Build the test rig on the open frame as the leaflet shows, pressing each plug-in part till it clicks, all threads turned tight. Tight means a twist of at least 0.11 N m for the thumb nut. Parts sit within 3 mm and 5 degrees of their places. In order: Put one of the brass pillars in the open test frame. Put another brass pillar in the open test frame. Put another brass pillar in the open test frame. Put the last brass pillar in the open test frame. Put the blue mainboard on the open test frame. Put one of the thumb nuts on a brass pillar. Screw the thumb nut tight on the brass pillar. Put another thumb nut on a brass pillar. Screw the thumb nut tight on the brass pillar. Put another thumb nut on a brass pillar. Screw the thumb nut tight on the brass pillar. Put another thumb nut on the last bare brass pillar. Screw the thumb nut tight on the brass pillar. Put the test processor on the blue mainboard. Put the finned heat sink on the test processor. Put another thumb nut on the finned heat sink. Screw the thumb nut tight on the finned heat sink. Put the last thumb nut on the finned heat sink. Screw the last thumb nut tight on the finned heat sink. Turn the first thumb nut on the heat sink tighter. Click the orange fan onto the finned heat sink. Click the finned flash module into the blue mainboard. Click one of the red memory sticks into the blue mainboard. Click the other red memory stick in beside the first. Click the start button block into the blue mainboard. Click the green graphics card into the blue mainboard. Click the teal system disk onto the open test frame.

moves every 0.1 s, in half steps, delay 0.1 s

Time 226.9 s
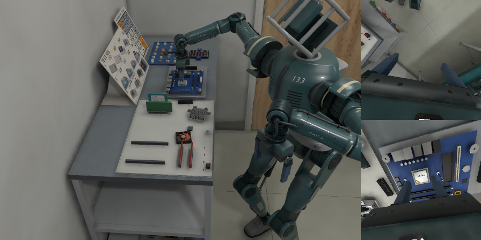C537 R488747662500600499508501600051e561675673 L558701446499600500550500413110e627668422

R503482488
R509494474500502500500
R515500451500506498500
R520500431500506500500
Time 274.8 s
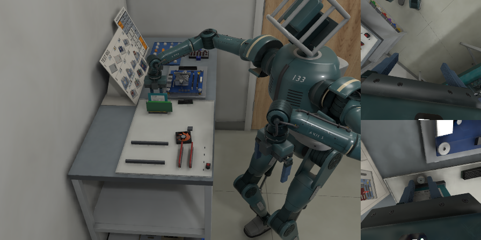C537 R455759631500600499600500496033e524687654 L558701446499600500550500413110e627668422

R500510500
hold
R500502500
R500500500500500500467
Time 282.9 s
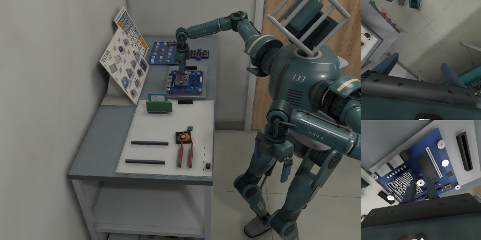C537 R489744674500600499528501596026e563674673 L558701446499600500550500413110e627667421

R500500502500378500500e500504500
R500500500500378500500
R500500500500378500500e504510502
R500500500500376500500
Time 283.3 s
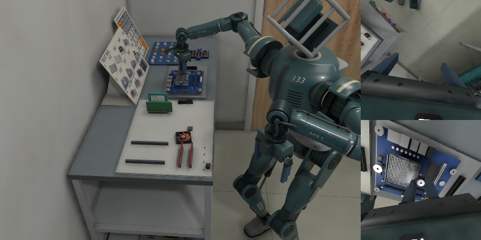C537 R489744674500600499443500582026e563675673 L558701446499600500550500413110e627668422

R500500500500376500500
R500500500500378500500e498502500
R500500500500378500500
R500500500500378500500e498504500
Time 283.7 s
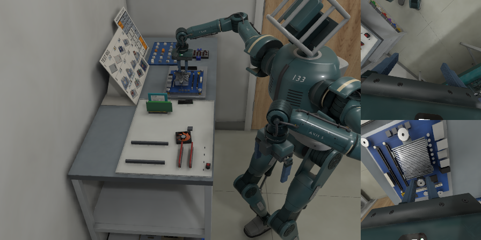C537 R489744674499600499400499506026e563675673 L558701446499600500550500413110e627667422

R500500500500376500500
R500500500500378500500e498504500
R500500500502386500487
R500500500502428500500
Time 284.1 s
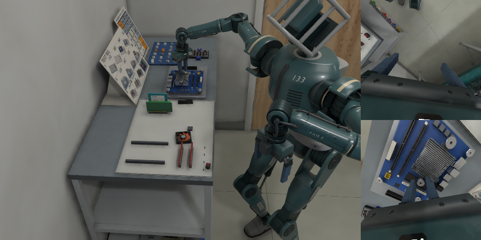C537 R489744674499600499433499426026e563676673 L558701446499600500550500413110e627668422

R500500500500472500500
hold
R500500500500508500492
R500500500500550500492e498504500
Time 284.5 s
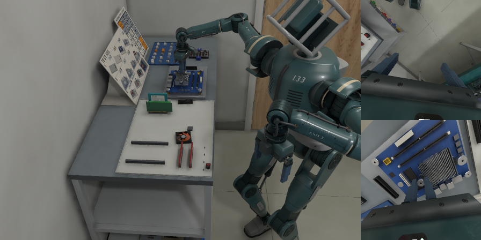C537 R489744674499600499461499408018e563676673 L558701446499600500550500413110e627668422

R500500500500596500500
R500500500500618500500e498500500
R500500500500622500500
R500500500500622500500e500500500
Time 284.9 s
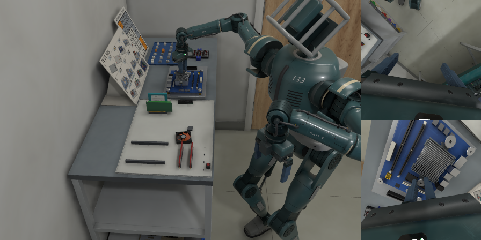C537 R489744674500600499417499444017e563676673 L558701446499600500550500413110e627668422

R500500500500622500500
R500500500500624502500
R500500500500624502500e500498500
R500500500500622500500
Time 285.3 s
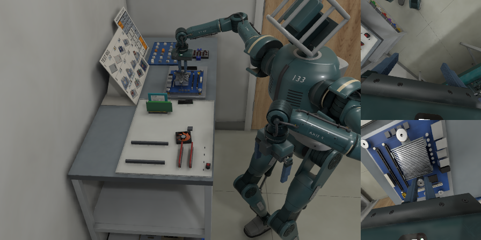C537 R489744674500600499405500530017e563675673 L558701446499600500550500413110e627668422

R500500500500622500500e502498500
R500500500500624502500
R500500500500624502500e500498500
R500500500500622500500
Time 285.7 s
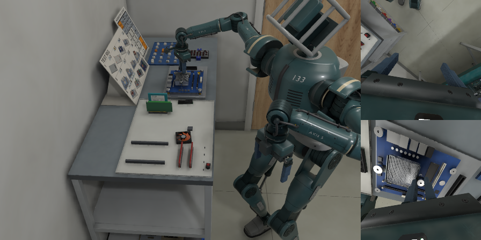C537 R489744674500600499464501593017e563674673 L558701446499600500550500413110e627668422

R500500500500622500500e502498500
R500500500500622502500
R500500500500622500500e502498500
R500500500500624500500
